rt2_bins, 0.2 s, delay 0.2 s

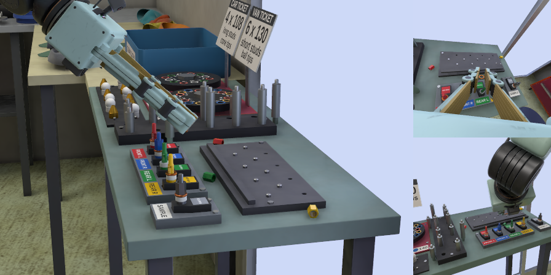R 665 -419 908, -35 -69 -63, -93 33 16, 17. Camera -410 -229 1208, 93 -20 -29, -21 -98 0

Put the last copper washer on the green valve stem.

0 125 137 123 106 123 131 233
